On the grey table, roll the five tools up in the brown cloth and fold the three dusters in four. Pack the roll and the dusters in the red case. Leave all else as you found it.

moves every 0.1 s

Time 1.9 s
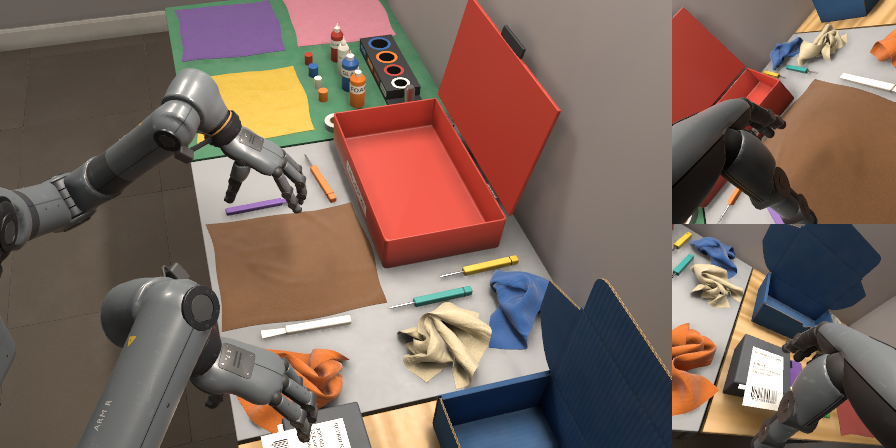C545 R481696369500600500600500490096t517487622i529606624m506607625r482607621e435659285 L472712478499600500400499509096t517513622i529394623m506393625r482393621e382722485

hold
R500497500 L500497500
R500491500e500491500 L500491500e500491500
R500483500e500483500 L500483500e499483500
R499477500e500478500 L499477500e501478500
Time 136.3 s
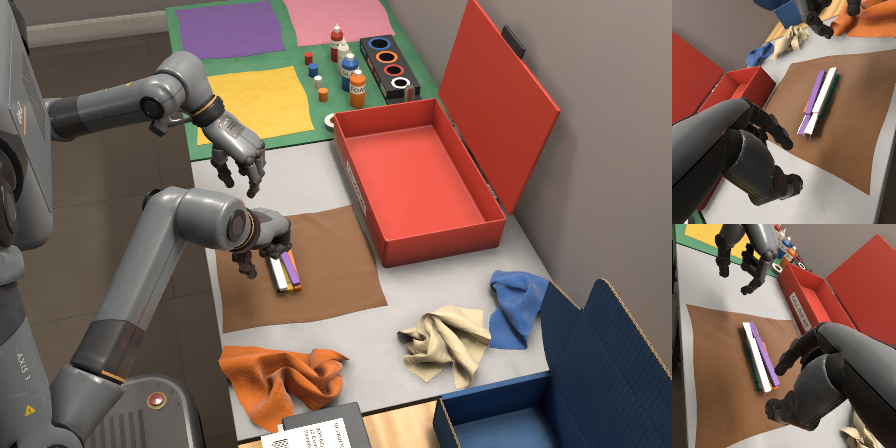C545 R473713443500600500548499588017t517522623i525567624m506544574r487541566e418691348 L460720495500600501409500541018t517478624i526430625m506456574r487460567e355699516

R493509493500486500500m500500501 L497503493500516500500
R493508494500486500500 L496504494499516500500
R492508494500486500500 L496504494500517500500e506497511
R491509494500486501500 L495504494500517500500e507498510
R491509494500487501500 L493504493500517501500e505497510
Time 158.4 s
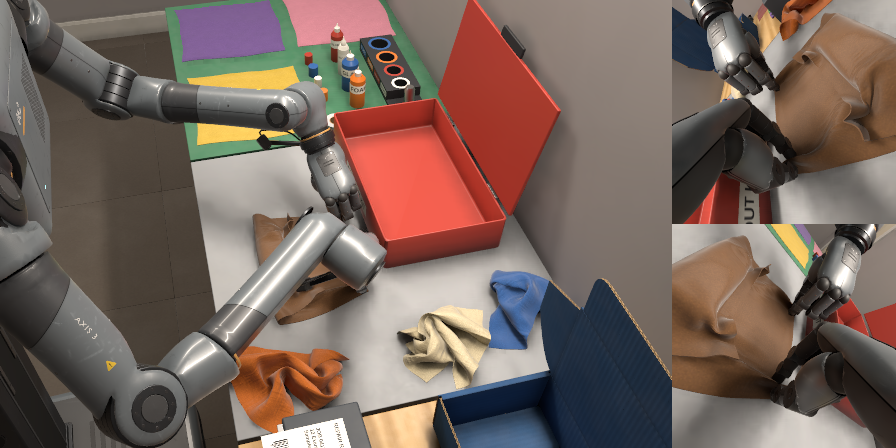C545 R514736452520598505491496600000t517537624i524554625m506543575r487540567e447686364 L504736492520598505460503592000t517463624i524446625m506456575r487460566e401691526

R501504498499500500500t500506500i500495500 Lt500495500i500505500
Rt500507499i499494498 Lt500494500i500506499
Rt501509499i500499499 Lt500492499i500503499
R500504499t501510497i499493497 Lt501494498i500506498
Rt502514496i499489496m500500497r500500498 Lt501490496i499511496m500500498r500500499
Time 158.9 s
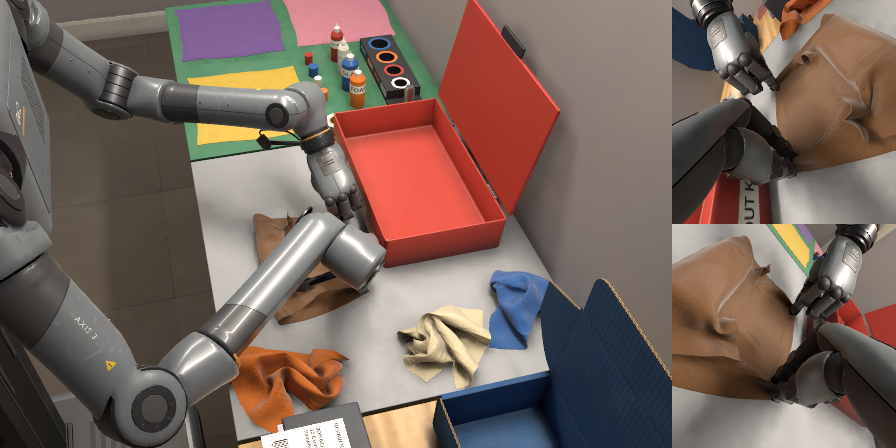C545 R514736452521598505491497600000t516539625i524552625m506543575r487540567e447686364 L504736492520598506460503592000t516461625i524447626m506456575r487460566e401691526

Rt503517495i499486495r500500497 Lt502487495i499515494m500500497r500500497
Rt503517495m500500497r500500497 Lm500500497
Rm500500497r500500497 Lm500500497r500500497
Rm500500497r500500497 Lm500500497r500500497
Rm500500497r500500497 Lm500500497r500500497
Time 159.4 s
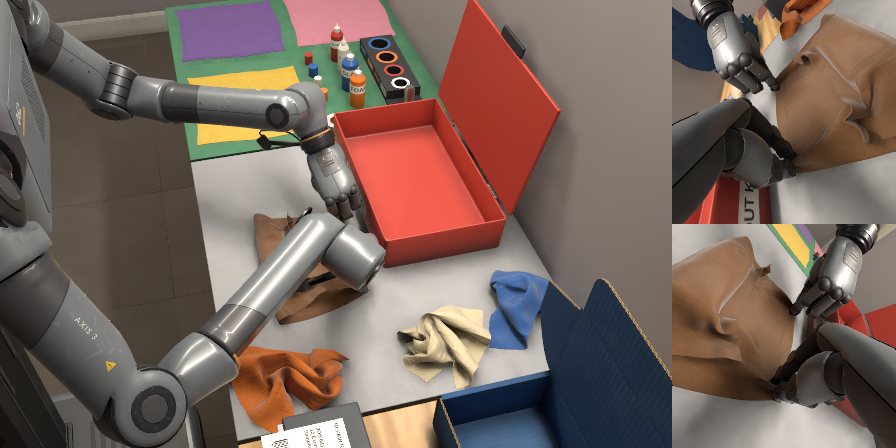C545 R514736452521598505491497600000t515539625i524551625m506544570r487540562e447686364 L504736492520598505460503592000t515461624i524448625m506456570r487460562e401691526

R501503499m500500497r500500497 Lm500500497r500500497
R501501499m500500497 L499503502m500500497r500500497
R500499499m500500497r500501498 L498500501m500500497
R499493499m500500497r500501498 L496495501501500500500m500500497r500499498
R497487498500500499500t503514496i499488496m500501498 L495489500m500500497
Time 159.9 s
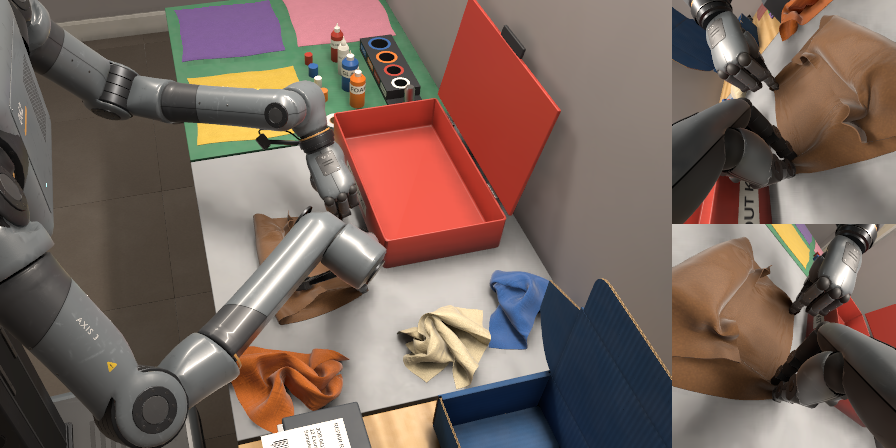C545 R514735451520598505491497600000t515539625i524551625m506544565r487541558e447686363 L504735492520598506460503592000t515461624i524448625m506456565r487459558e400692527

R494483498500500498500t502511497i499491497r500501499 L493483498501501498500t502490497i499511496m500499498r500499499
R492483497501500498500t502510497i499492497m500501501r500501501 L491482498501501497500t502493498i499508497m500499500r500499500
R491483497501500497500t503510497m500500503 L490483498501500498500m500500502r500499501
R489483497500500497500r500500502 L490483497500500498500m500501503r500500502
R488483498500500497500 L489484497500500497500
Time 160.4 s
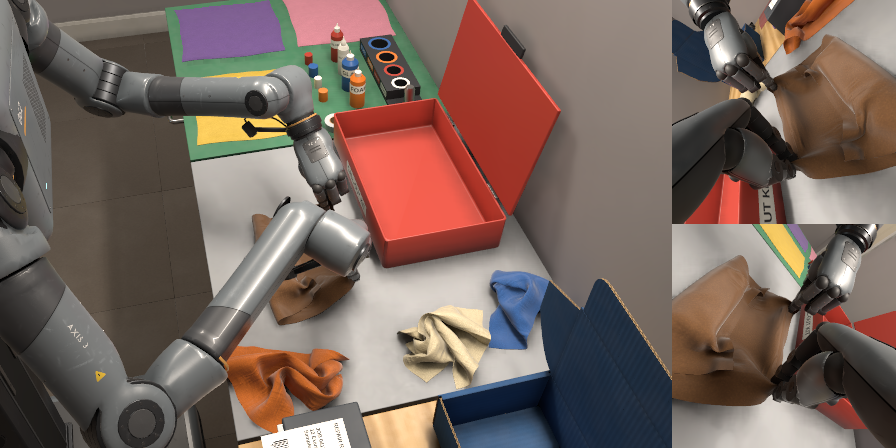C545 R510725450525597506491497600000t514540625i524552625m506544566r487542559e444685358 L499726491524597507461503592000t515462624i524450625m506456566r487458558e396692529

R488485497501500497500m500500501r500499502 L488485498501500497500m500500502r500501502
R487486496501500497500 L487485497501500497500
R486487496501500497500 L485486496501500497500
R485487496501500497500 L484488496501500497500
R484488496500500497500 L484489496501500497500
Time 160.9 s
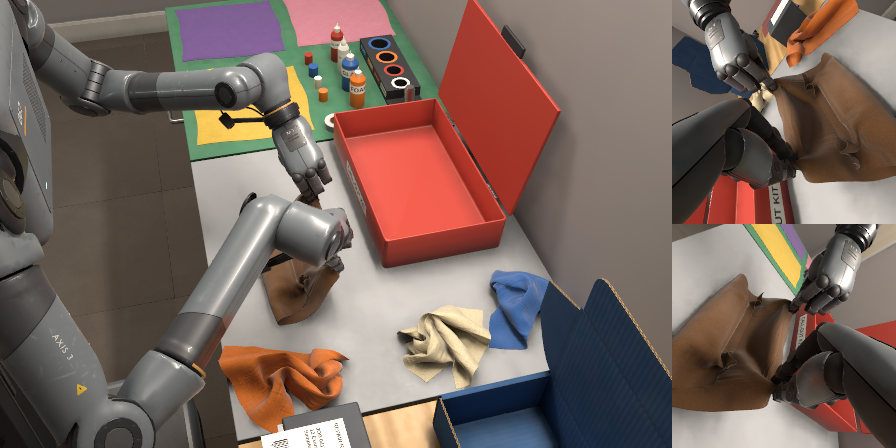C545 R503717448531595508491495599000t514540625i524552625m506544567r487541561e439685352 L492718489530595509461504592000t515462624i524450625m506456568r487459560e388693531

R483490496500500497500m500500501 L483490496501500497500
R483491496501500496500 L483490496501500496500
R482492496501500496500 L482492496501500496500
R481494495501500496500 L481494496501500497500e480503497
R480497495501500496500 L481497495500500497500
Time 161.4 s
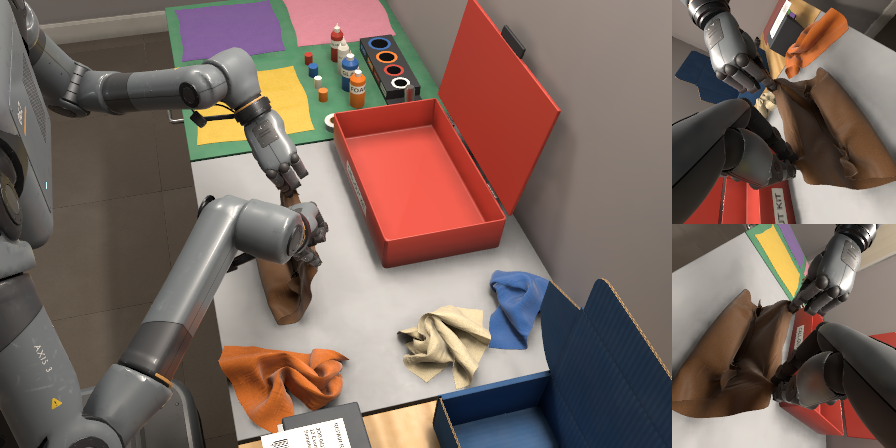C545 R493712446538592509491494599000t514540625i524552625m506544568r487541561e431685346 L482713486537592511461505592000t515462624i524450625m506456568r487459560e378694531

R480499495501500497500 L481499495501500496500t502491498
R480500495500500497500e480502493 L480500495501500496500
R480500495500500496500e478502493 L480500496501500497500
R480501496501500496500e477501492 L480501496501500497500
R481502496501500496500e477499492 L480502495501500496500
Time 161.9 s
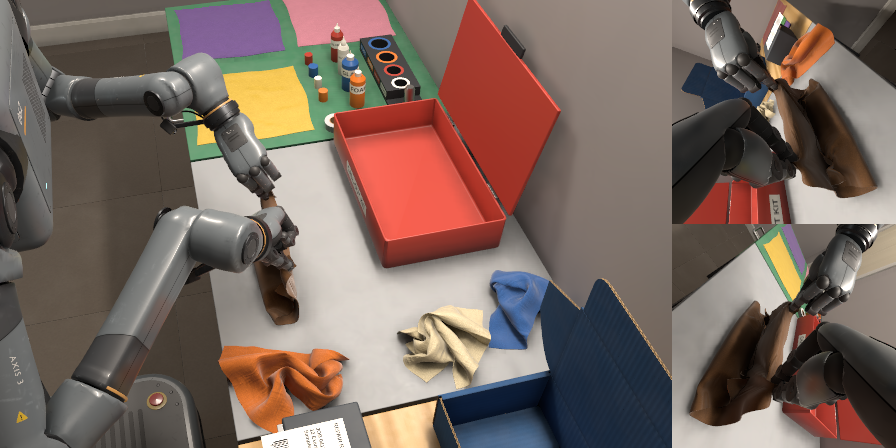C545 R482712443544589511490493599000t514540625i524552625m506544568r487541561e419686341 L472712484543589512461506592000t515462625i524450625m506456568r487459560e365695530

R481505495501499497500e477498493 L481505495501500496500
R482509495500499497500 L482508496501500497500
R483511496500500496500 L483511496501500497500
R484512496501500496500 L484512496501500497500
R485514496501500497500 L485513496501500497500
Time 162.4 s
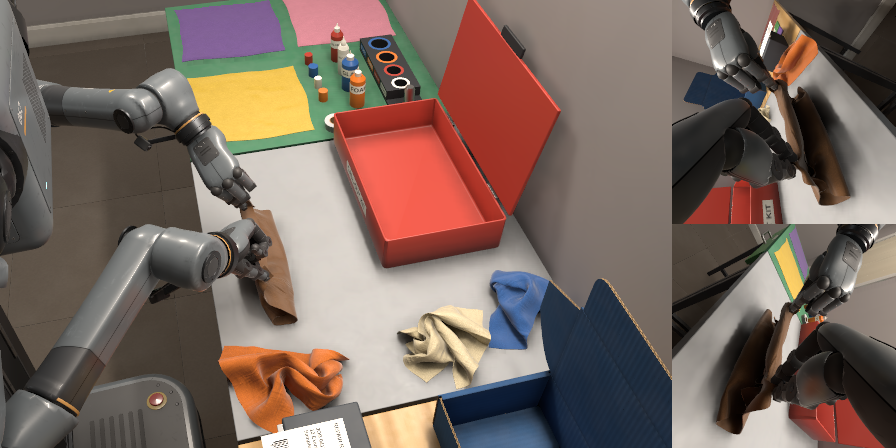C545 R473716441550586512489492599000t514540625i524552625m506544568r487541561e405685338 L462717481549586514462507592000t515462625i524450625m506456568r487459560e351693527

R487515497501500497500 L487515497501500497500
R488516497 L488517497501500497500
R489517497500500498500 L489517498501500497500
R490518498500500497500 L490517498500500498500
R492518498 L491518498500500498500e486497492
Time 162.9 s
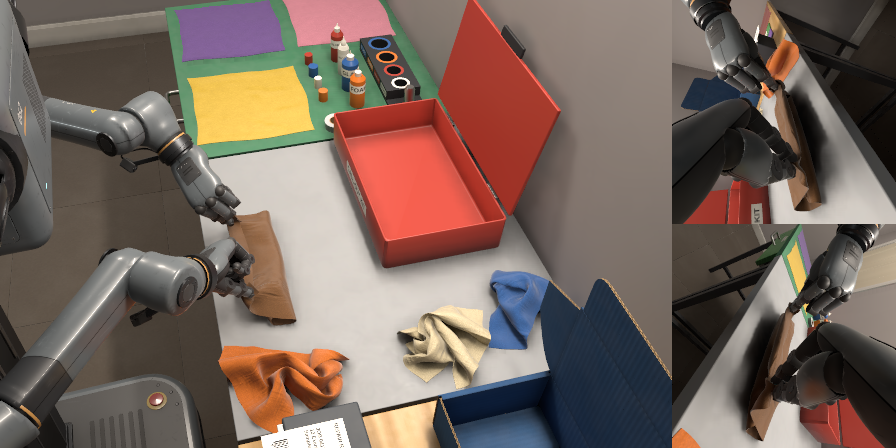C545 R466725439554583513489492599000t514540625i524552625m506544568r487541561e394683337 L455726479554583515462508592000t515462625i524450625m506456568r487459560e340690524

R494517498500500499500 L493517499e489498492
R495514498501500499500 L496514499501500499500
R497510499i499492497 L498511499
R498506500500500499500 L498506499
R499503500 L499503500
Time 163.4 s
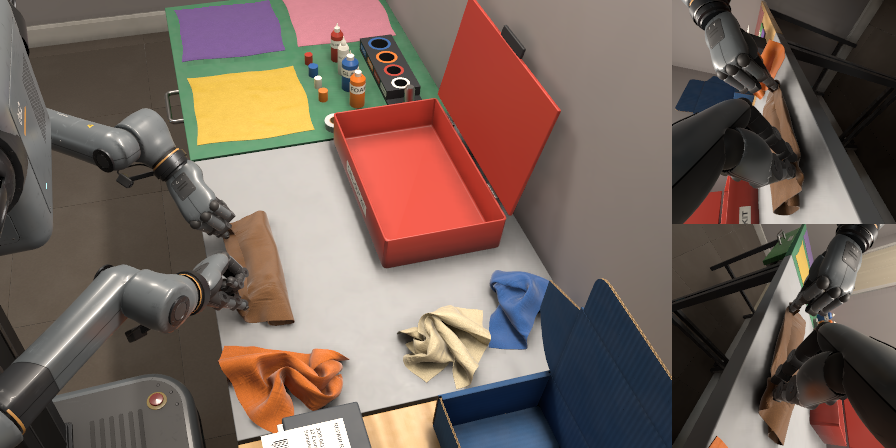C545 R464732439556582514489491599000t515540625i524552625m506544568r487541561e390683338 L453732479555582516462508592000t515462625i524450625m506456568r487459560e336689521

hold
hold
hold
R500502500 L499502500
R499504499 L499504500
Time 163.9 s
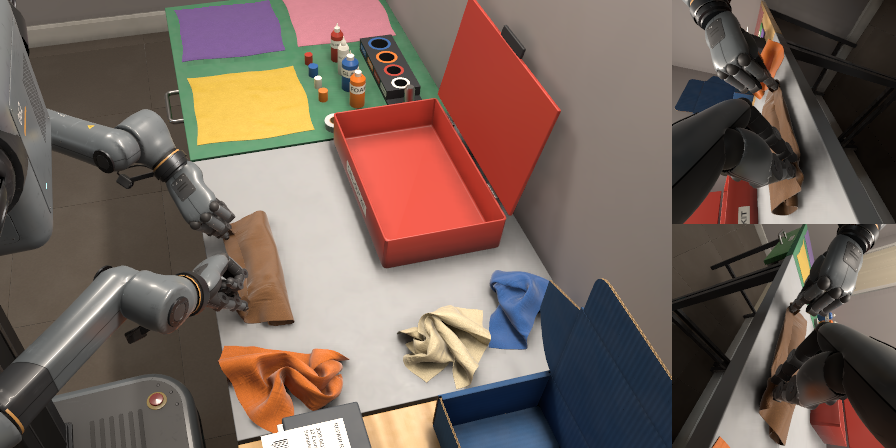C545 R464733439556582514488491599000t515540625i524552625m506544568r487541561e390683338 L453733479555582516462508592000t515462625i524450625m506456568r487459560e336689521

R499504499 L499504500
R499504500 L499503500
L499503500
hold
hold
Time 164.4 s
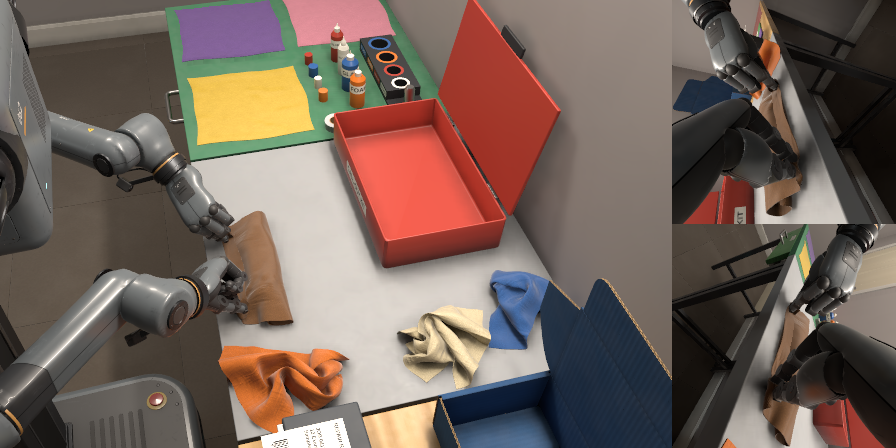C545 R463734439556582514488491599000t515540625i524552625m506544568r487541561e389683338 L453735479555582516462508592000t515462625i524450625m506456568r487459560e336689521

hold
hold
R500500498t503507498i500494498 L499499501t503494498i500505498m500500501r500500501
R500500497t502497499i500503500m500499503r500500503 L499499502t502503499i500495500m500500504r500500503
R500500496t502486499i501514500m500500505r500499505 L499500503t502512499i501485501m500500506r500501505
